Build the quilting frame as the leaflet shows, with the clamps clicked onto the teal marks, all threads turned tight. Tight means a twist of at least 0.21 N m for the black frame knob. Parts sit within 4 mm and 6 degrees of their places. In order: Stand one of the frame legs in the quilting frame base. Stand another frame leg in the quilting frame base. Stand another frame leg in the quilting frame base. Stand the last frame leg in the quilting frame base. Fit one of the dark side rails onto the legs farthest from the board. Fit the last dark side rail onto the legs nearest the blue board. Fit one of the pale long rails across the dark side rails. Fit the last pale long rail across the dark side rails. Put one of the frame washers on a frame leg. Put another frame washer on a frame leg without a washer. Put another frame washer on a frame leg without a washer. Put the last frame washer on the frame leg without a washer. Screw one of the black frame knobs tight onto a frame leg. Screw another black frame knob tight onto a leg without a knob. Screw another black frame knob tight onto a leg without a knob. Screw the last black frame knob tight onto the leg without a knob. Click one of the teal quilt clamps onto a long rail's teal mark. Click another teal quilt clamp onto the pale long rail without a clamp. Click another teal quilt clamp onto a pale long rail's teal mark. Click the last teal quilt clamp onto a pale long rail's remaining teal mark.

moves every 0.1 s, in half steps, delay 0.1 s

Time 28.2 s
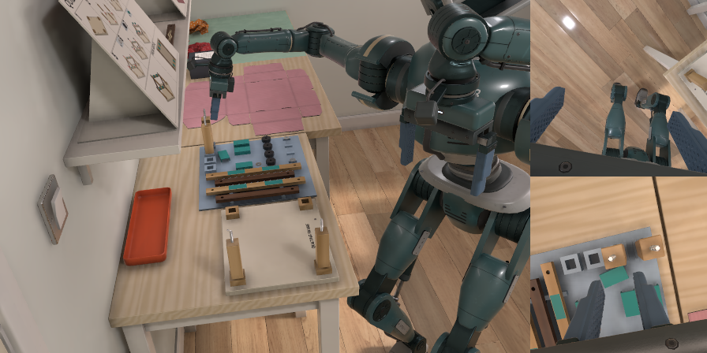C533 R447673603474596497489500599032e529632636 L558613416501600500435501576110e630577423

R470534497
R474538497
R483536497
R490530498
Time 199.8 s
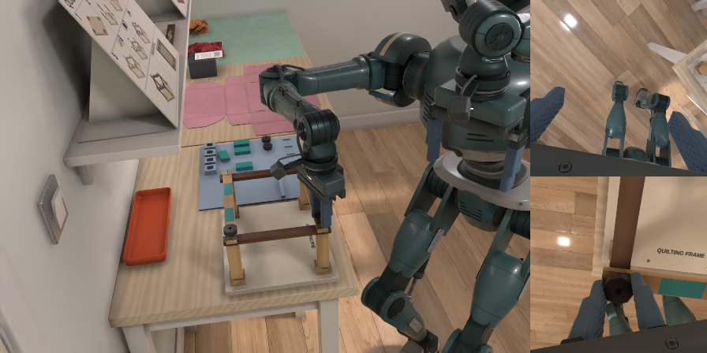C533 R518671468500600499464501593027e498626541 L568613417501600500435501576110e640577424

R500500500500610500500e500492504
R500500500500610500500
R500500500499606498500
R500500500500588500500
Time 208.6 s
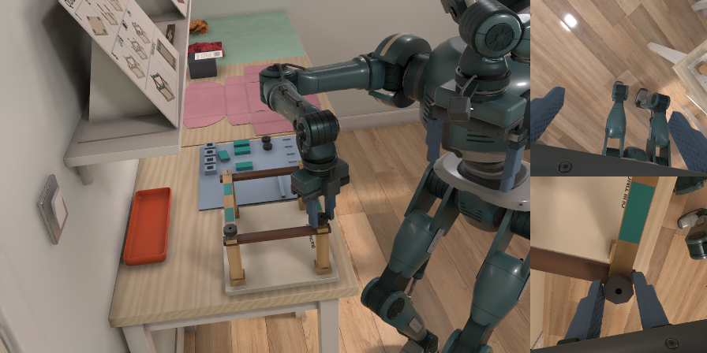C533 R518671469501600500584500554036e498625541 L568613417501600500435501576110e640577424

hold
R500500500500494500500
R500500500500474500500
R500500500500448500500
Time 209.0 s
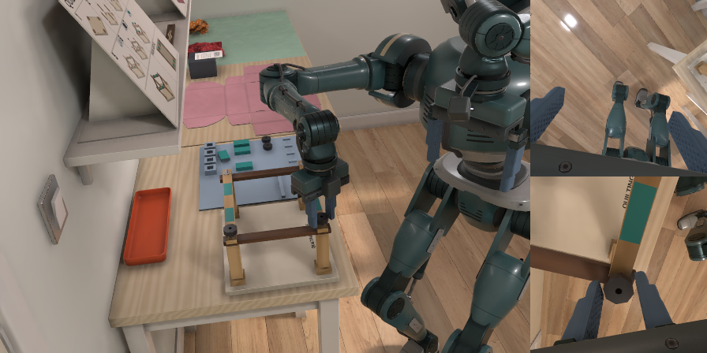C533 R518671469501600500581500558035e498625541 L568613417501600500435501576110e640577424

R500500500500420500500
R500500500500400500500e501498497
R500500500500392500500
R500500500500392500500
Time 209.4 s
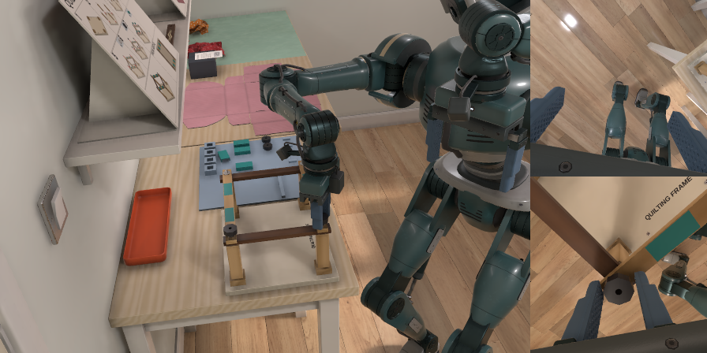C533 R518671469500600500520500598035e498625541 L568613417501600500435501576110e640577424

R500500500499390498500
R500500500499390498500e500500500
R500500500500392500500
R500500500500390500500
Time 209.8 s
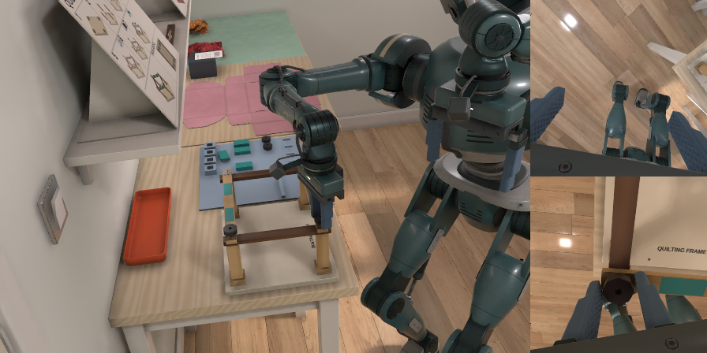C533 R518671469501600499449501586035e498626541 L568613417501600500435501576110e640578424

R500500500500390500500
R500500500500392500500e500498500
R500500500500390500500
R500500500498390501500
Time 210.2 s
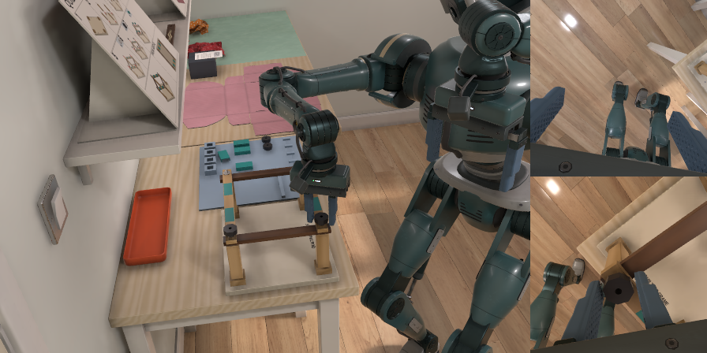C533 R518671469501600500400501509035e498627541 L568613417501600500435501576110e640577424

R500502500500392500500
R500500500500392500500
R500500500500390500500e501496497
R500500500500390500500
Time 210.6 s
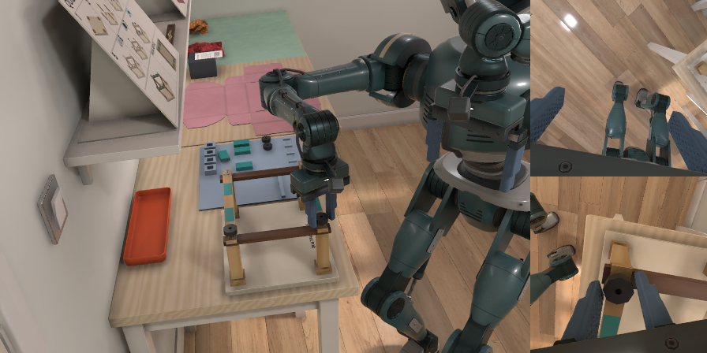C533 R518671468501600499420500441035e498628541 L568613417501600500435501576110e640577424

R500500500500390500500
R500500500500390500500
R500500500500392500500e501498497
R500500500500392500500
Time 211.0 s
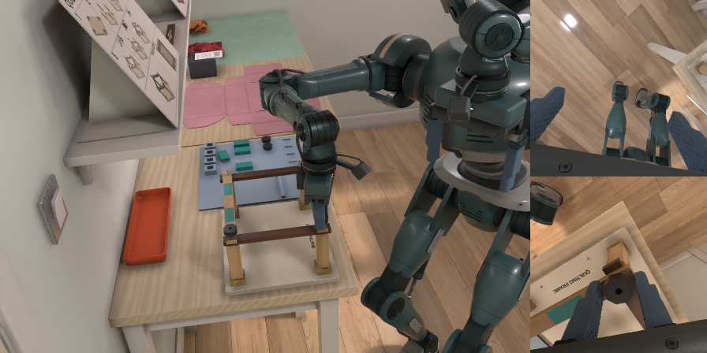C533 R518671469501600500501500400035e498628541 L568613417501600500435501576110e640577424

R500500500498390501500
R500500500499390498500
R500500500500390500500e500500500
R500500500500394500500
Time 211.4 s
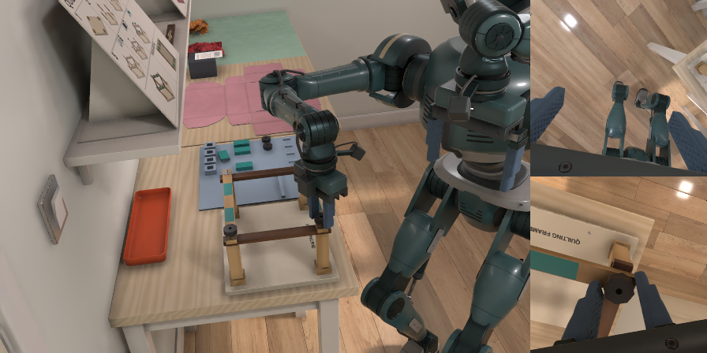C533 R518671468501600500575499434035e498629541 L568613417501600500435501576110e640577424

R500500500500412500500
R500500500500434500500
R500500500500464500500
R500500500500488500500
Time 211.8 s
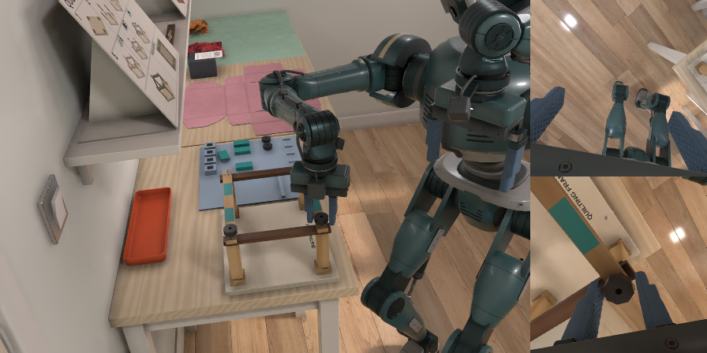C533 R518671469500600500598500479035e498629540 L568613417501600500435501576110e640577424

hold
hold
R500500500500500500465
hold
hold
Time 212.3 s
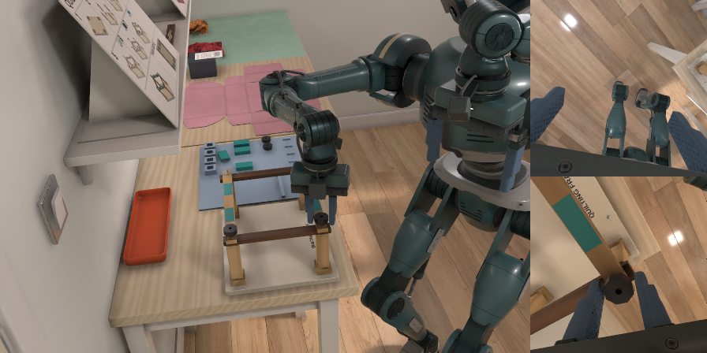C533 R518671468500600500598500480027e498629540 L568613417501600500435501576110e640577424

hold
R500500500500504500500
R500500500500514500500
R500500500500530500500e500494500
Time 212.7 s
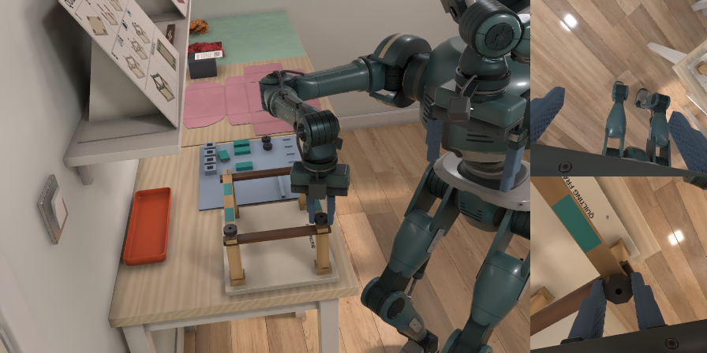C533 R518671468500600500597500477027e498629540 L568613417501600500435501576110e640577424

R500500500500564500500
R500500500500594500500
R500500500500606500500e499496503 Le500502500
R500500500500608500500
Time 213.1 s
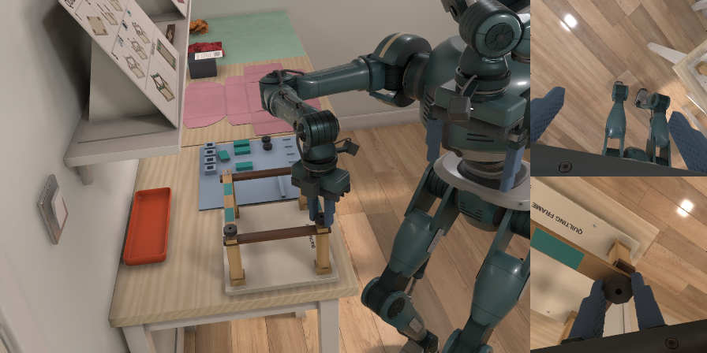C533 R518671469501600500564499423027e498628541 L568613417501600500435501576110e640577424

R500500500500610500500
R500500500500610500500
R500500500500610500500e500496500
R500500500500610500500
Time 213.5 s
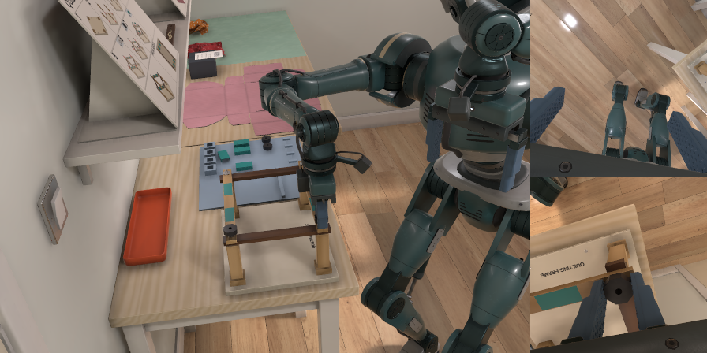C533 R518671469501600499496499400027e498629541 L568613417501600500435501576110e640577424

R500500500500608500500
R500500500500608500500e501494497
R500500500500610500500
R500500500500610500500
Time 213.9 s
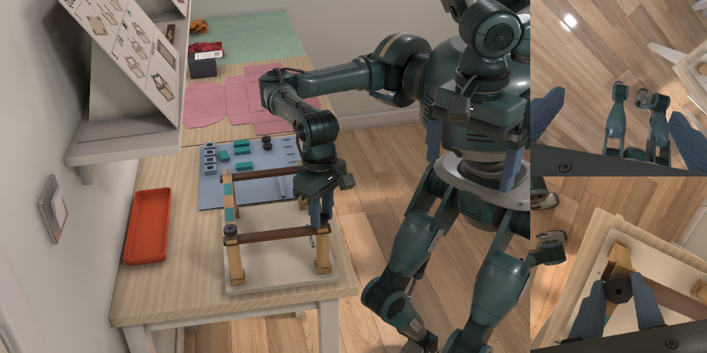C533 R518671469501600499423500436027e498628541 L568613417501600500435501576110e640577423

R500500500500610500500
R500500500500610500500e501494497
R500500500500610500500
R500500500500610500500
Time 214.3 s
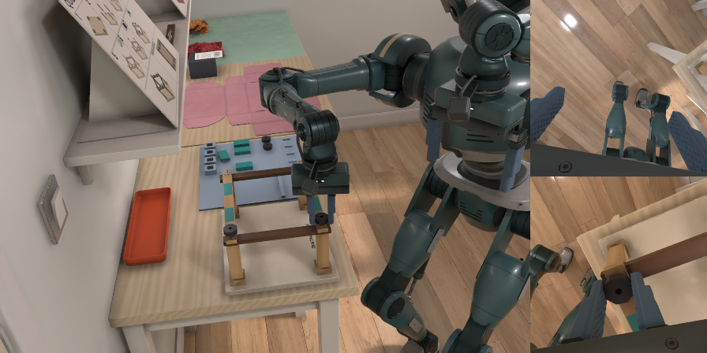C533 R518671469500600499403501525027e498627541 L568613417501600500435501576110e640577424

R500500500500610500500e501494497
R500500500500608500500
R500500500500608500500
R500500500500610500500e501496497
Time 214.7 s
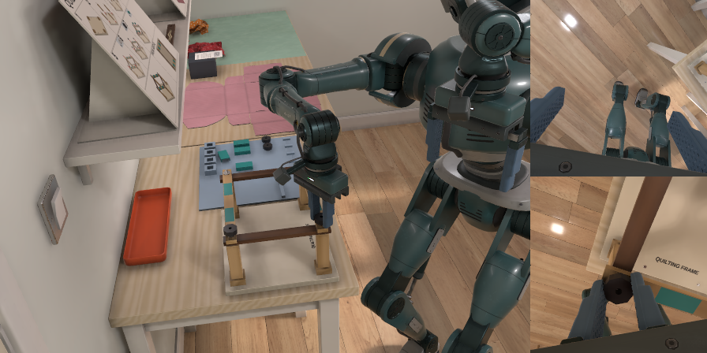C533 R518671469500600499454501589027e498627541 L568613417501600500435501576110e640577424

R500500500500610500500
R500500500500608500500
R500500500500602500500e501494497
R500500500500592500500
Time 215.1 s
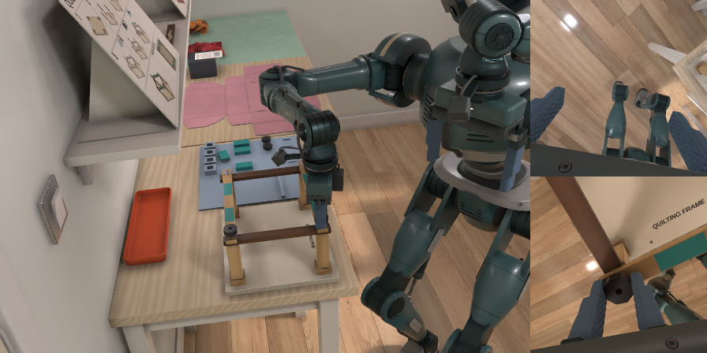C533 R518671469500600499523501597027e498626541 L568613417501600500435501576110e640577424

R500500500500574500500
R500500500500554500500
R500500500499530498500
hold
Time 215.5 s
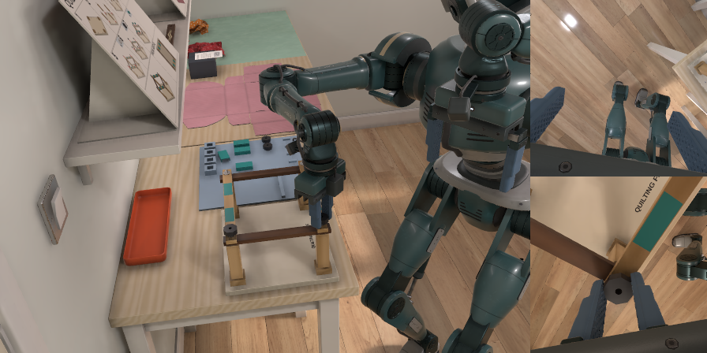C533 R518671469500600499567500575027e498626541 L568613417501600500435501576110e640577423

hold
R500500500500502500511
hold
hold
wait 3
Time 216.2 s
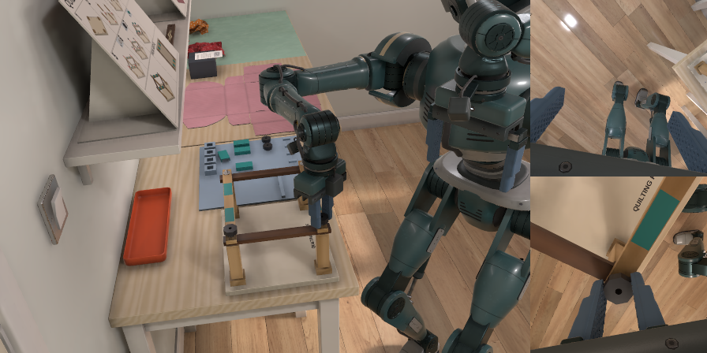C533 R518671469500600499567500574027e498626541 L568613417501600500435501576110e640577423

hold
hold
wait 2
R498496501
R499476507
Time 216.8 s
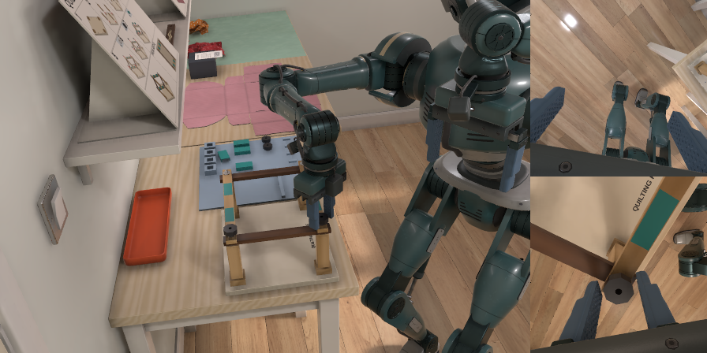C533 R518671469500600499568500574038e498626541 L568613417501600500435501576110e640577423

R496458520500496500500
R490470554500480500500e488484548
R482490586500462500500e481496580
R476498602500456500500e481506600
